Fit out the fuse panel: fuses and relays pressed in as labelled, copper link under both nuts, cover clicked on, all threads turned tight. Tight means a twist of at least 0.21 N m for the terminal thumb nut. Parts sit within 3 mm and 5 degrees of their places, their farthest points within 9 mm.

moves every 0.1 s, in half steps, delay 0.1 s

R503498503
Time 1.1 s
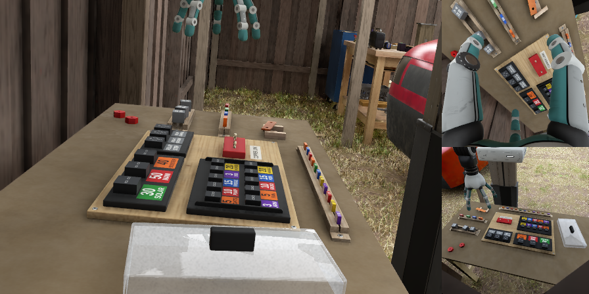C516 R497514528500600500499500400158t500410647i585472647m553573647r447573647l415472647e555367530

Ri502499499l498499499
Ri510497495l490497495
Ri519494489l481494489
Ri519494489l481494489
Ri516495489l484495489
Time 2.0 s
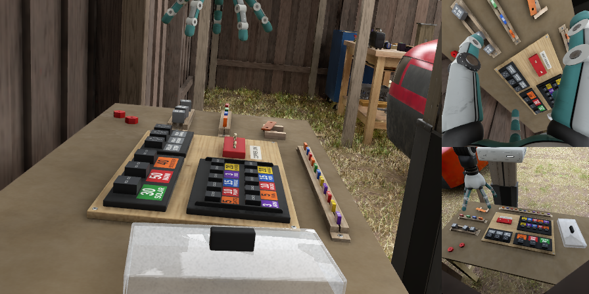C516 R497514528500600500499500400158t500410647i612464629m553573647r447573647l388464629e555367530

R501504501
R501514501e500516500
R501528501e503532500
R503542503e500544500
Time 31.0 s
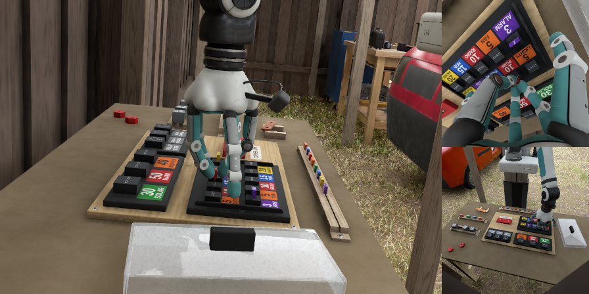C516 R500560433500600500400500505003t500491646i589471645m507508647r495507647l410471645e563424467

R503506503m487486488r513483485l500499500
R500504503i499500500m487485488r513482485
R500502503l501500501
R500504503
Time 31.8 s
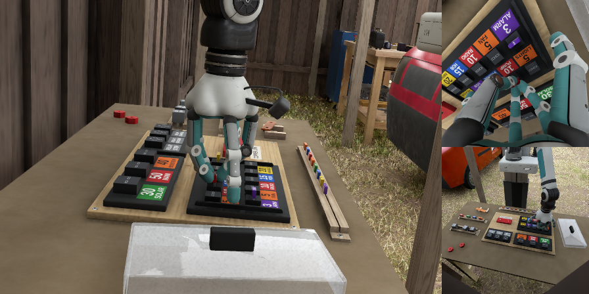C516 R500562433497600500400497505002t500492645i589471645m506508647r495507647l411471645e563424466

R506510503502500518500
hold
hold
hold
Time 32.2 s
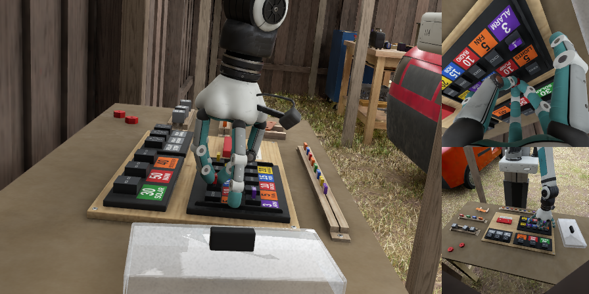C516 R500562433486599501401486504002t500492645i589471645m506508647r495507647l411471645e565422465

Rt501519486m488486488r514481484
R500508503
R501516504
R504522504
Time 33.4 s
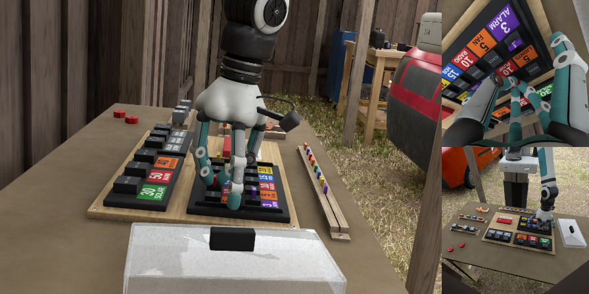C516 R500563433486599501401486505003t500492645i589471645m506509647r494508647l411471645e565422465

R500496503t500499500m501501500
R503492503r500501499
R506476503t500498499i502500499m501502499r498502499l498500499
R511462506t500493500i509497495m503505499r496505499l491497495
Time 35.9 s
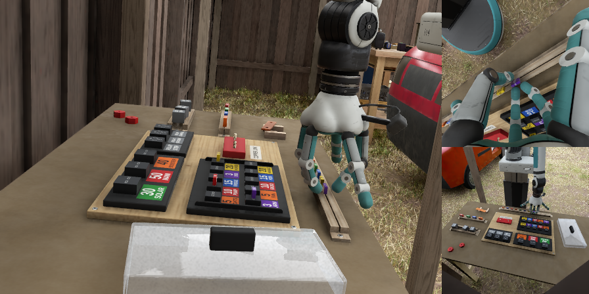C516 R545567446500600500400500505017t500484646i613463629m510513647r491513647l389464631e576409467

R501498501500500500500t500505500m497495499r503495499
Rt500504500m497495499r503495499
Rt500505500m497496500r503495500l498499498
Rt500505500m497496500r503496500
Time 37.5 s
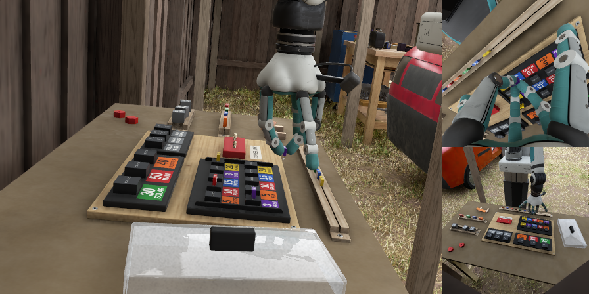C516 R522554450501600500400501505003t500490646i598468641m506507646r494507646l401468640e573407476

R404498518i496502502l503501502
R415506518i497501501l503501501
R431516516
R459524510i497501501
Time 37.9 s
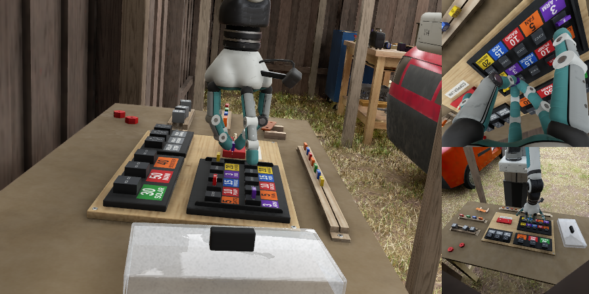C516 R503556453500600500400500505003t500490646i594469643m506507646r494507646l407470643e565415478

R484526504i495502502l503501502
R499516501i495502503m492492494l504501502
R501506501
hold
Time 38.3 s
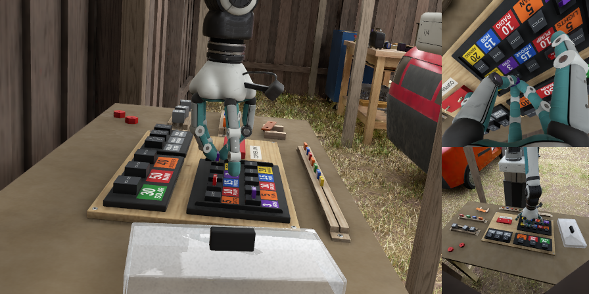C516 R501560454500600500400500505003t500490646i590471645m506507646r494507646l410471645e562418477

hold
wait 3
R503504500t500515491i501499499m489488490r510487490l499500499
R503508500500498500500t500519487m487485487r512484487
R504508501i500500499r513484487
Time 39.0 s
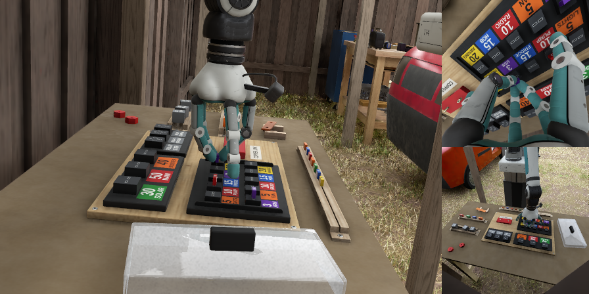C516 R501561454500600500400500505002t500491645i590471645m506507646r494507646l411471645e562419477

R503506503
R500504503i499500500m488485487
R499504501l501500501
R504506501
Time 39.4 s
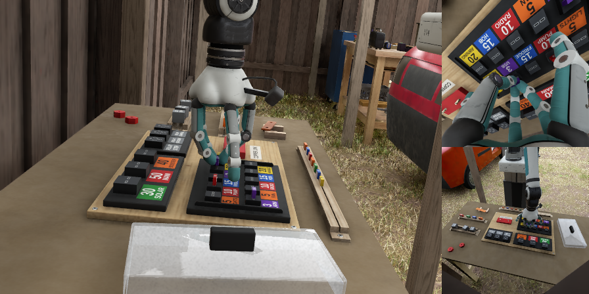C516 R500562454500600500400500504002t500491645i589471645m506507646r494507646l410471645e561420477

R511506503500500506500
R511510503500500517500
R509512503502500524500
R507510501502500518500
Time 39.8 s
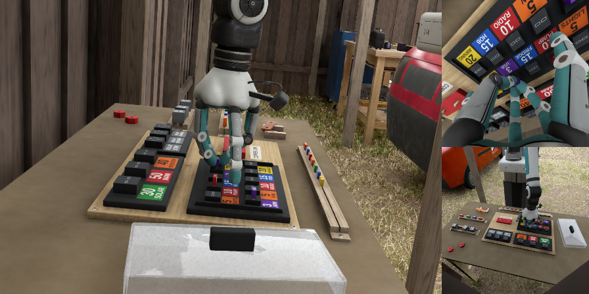C516 R501562454489599500401489504002t500492645i589471645m506507646r494507646l411471645e563417476

hold
hold
hold
hold
R500508503
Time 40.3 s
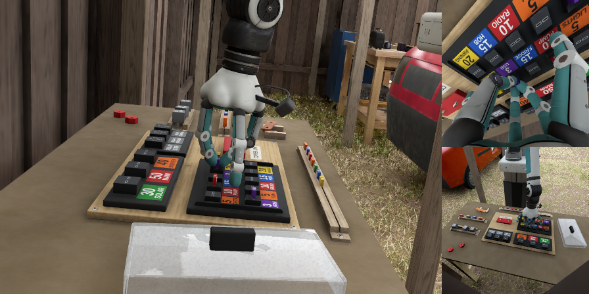C516 R501562454486599501401486504002t500492645i589471645m505507646r494507646l411471645e564417476

R501516504
R504522504t500517489m488484486r513484486
R504522504
Rt500518487m489485487
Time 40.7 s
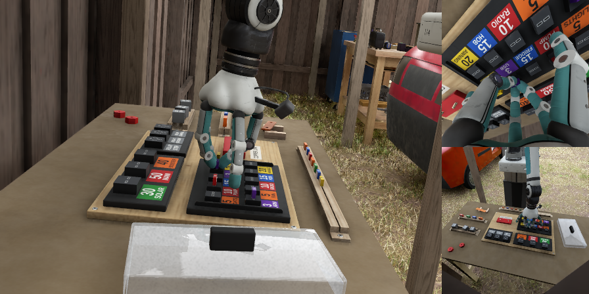C516 R501563454486599501401486504001t500492644i589471645m506507646r494507646l411471645e563417476

hold
hold
R503508503t500509494m494492494r506491494
R501500501t500500501m500500501r500500501
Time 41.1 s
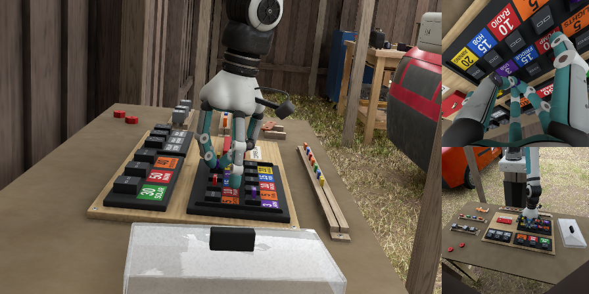C516 R501563454486599501401486504002t500492644i589471645m506508646r495507646l411471645e563417476

R501498501t500499500m500501500r499500500
Rr500501500
R503498503t500499499m500500499r500500499
R504492501t500499500i502500499m500501499r499501499l498499499
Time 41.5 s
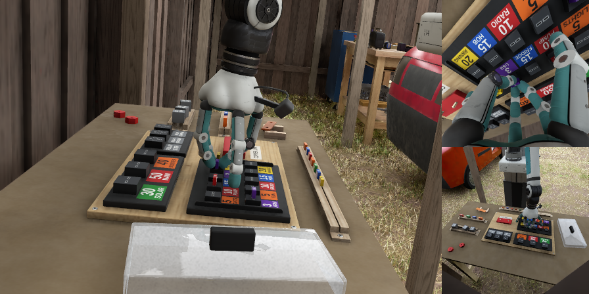C516 R501563454486599501401486504006t500490645i589471645m507509647r493509647l411471645e564417476

R504476501t500495500i504499498m503504499r497504499l496499498
R511464503t500491501i514496493m503505500r496505500l487496492
R535464504500500497500t500493501i514495492r497505500l484495490
R567474503499500493500i516495489m502503501l487496492
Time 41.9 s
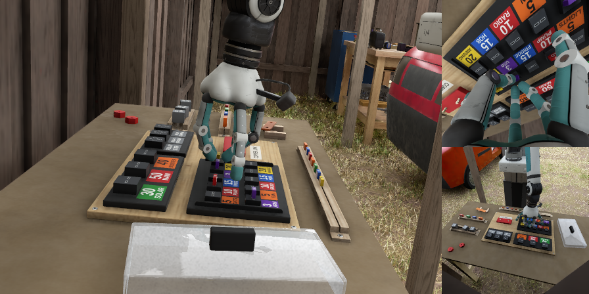C516 R503558454486599501401486504016t500484645i597469641m509513646r490513646l405469642e567412477

R588486505500500492500t500499501i511496491l489496492
R598494506500500492500i509497493l491497493
R600498506500500492500
R602500505498500490500i503499498
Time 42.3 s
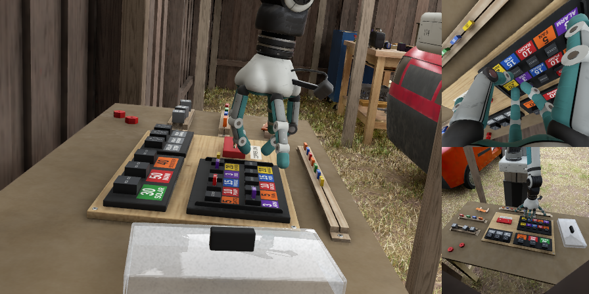C516 R521556454492600500400492504021t500481646i611464631m511515647r489515646l390464632e575405477

R600502506498502490500
R595508506500500492500l499500499
R574530505500500492500i501500499
R545548502
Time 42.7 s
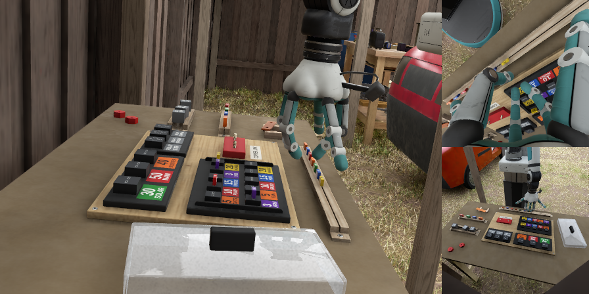C516 R542557455498600500400498504021t500481646i612464630m511515647r489515646l388464630e579402475

R520548503
R509534503l498499498
R503518503i502499498
R501508501
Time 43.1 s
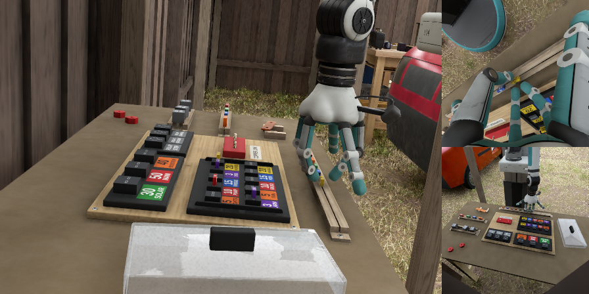C516 R546566455500600500400500505021t500481646i611464631m511515647r489515646l388464630e575407472

Rl499500499
R501498501i501500499
hold
hold
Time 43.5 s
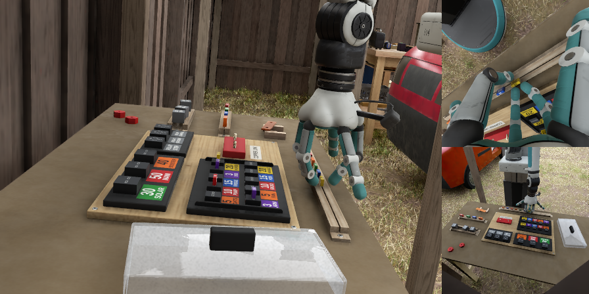C516 R546567455500600500400500505021t500481646i612464630m511515647r489515646l387464629e574408472

Rt500501500m499498500r501499500
R501498501500502500500t500505500m497496500r503496500
hold
R501498501500498500500t500505500m497495500r503496500
Rt500505500m497495500r503496500
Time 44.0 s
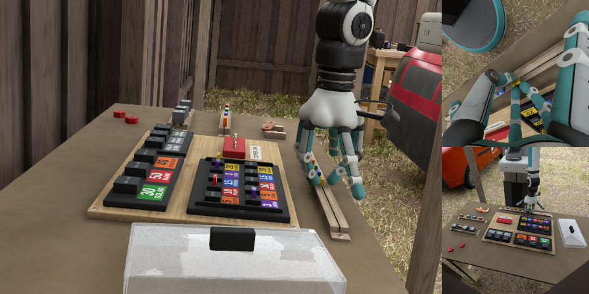C516 R546567455500600500400500505013t500486646i611464631m508512647r491512647l387463629e574408472

Rt500505500m497495500r503496500
Rt500505500m496495499r503496500
Rt500502500m496495501r504495499
Rt500503498m497496497r502497498l501500501
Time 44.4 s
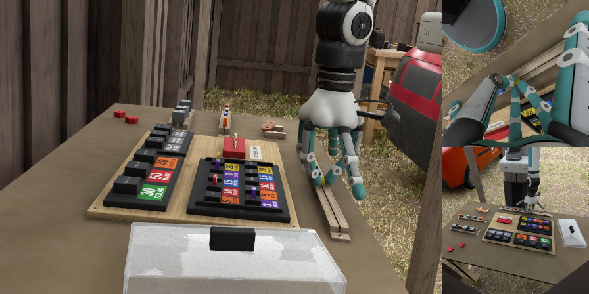C516 R546567455500600500400500504006t500490647i611464631m507508648r493509648l387463629e574408472

R503494503t500507495i499500501m495494494r505494495l504501504
R503482503t500513491i496501504m493491491r507492492l506502505
R500464503i493502506r507491493l506502506
R489450506t500511493i492502506l506502505
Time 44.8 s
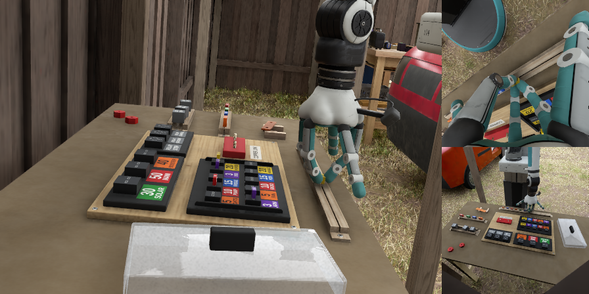C516 R546564455500600500400500504003t500491646i609464633m506507647r494508646l391465633e577405473

R473444510i494502505m492490493l506502505
R446458518i495502504l506502505
R422478522i495502504l506502504
R410494526i497501502
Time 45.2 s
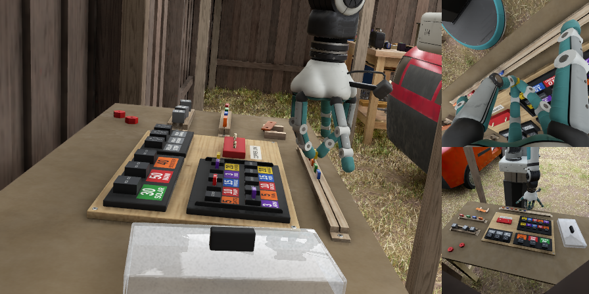C516 R537555458500600500400500504003t500491646i602467638m506507647r493508646l397467638e578402479

R410500526
R424506523l505501503
R439512519l506502503
R463518512
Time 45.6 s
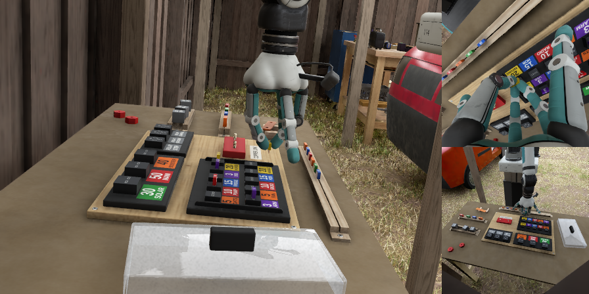C516 R519556462500600500400500504003t500491646i597468642m506507647r493508646l402468641e570408482

R486522506
R500516503t500510494l504501502
R501506501
hold
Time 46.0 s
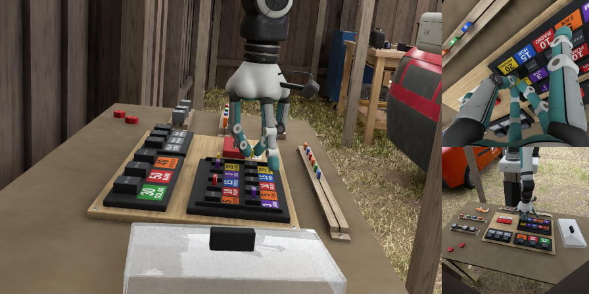C516 R516560463500600500400500504003t500491646i597469642m506507647r493508646l408470644e567411481

hold
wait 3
R501502501t500516490m489486489r509487490
R501506501499502499500t500520487m487483486r512484488
R501506501r512484487
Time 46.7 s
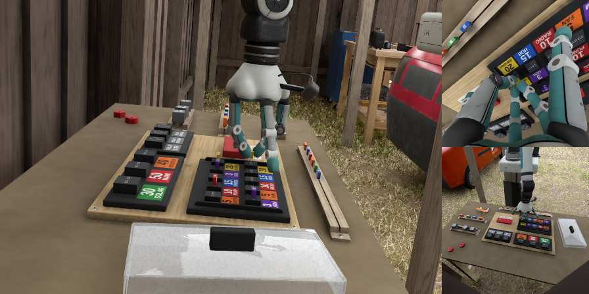C516 R516561463500600500400500504003t500491646i597469642m506507647r493507646l410471645e566411481

R501504501500500500500
R500504503m487483485
R500504503
R504506501500500503500
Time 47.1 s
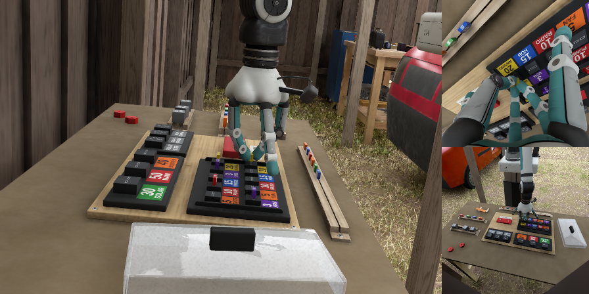C516 R515562463500600500400500505002t500492646i597469642m505507647r494507646l410471645e566412481

R510508501499500507500
R510508504500500517500
R509510503502500524500
R507510501502500518500
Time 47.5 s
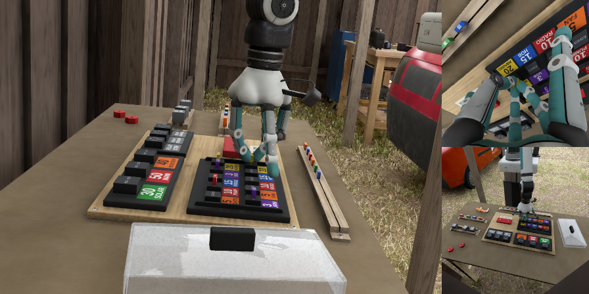C516 R516562463492600500400492505002t500492645i597469642m505507647r494507646l410471645e568410480

hold
hold
hold
R500506503
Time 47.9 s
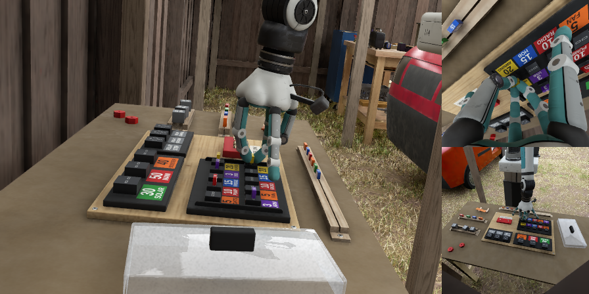C516 R516562463486599501401486505002t500492645i597469642m505507647r494507646l410471645e568410480

R499508501
R500514503
R501520504
R501518504m489482486l501501500
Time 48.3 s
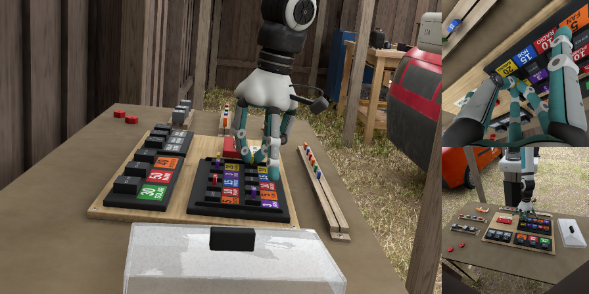C516 R516563463487599501401486505002t500492645i597469642m505508647r494508646l410471645e568410480

Rt500519487m488483486r512484487
hold
hold
R497508503
R497504503
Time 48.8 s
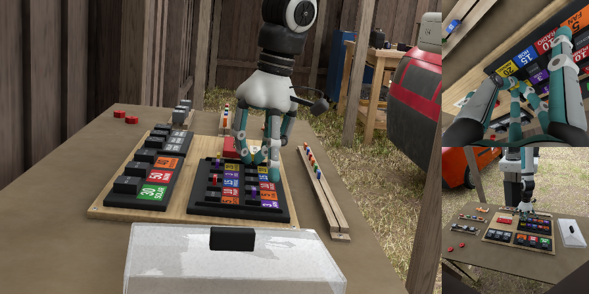C516 R516563463486599501401486505002t500493645i597469642m505508647r494508646l411471645e568410480

R497510503
R500518503
R500520503
hold
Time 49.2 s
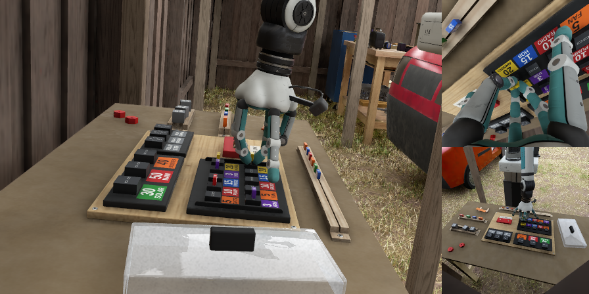C516 R516563463486599501401486505002t500493645i597468642m505508647r494508646l411471645e568411480

hold
R500510503t500510494i501500499m494491494r506491494
R501502501t500500501i501500500m500499500r500499500
R503500503t500499500m500501500r500501500
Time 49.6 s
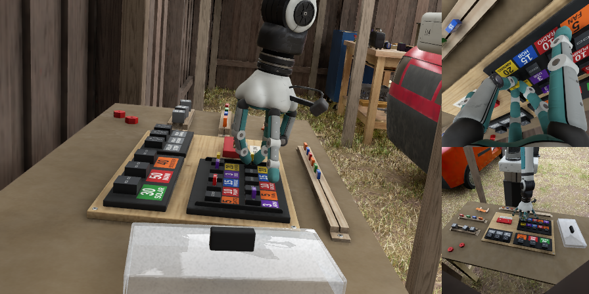C516 R516563463487599501401487505003t500492645i595469643m505508647r493509647l411471645e568410480

Ri502499499
Rt500499499m500500499r500500499
R501500501t500498500i501499499m501501499r500500499l498499499
R501498501t500497500m502502499r499501499
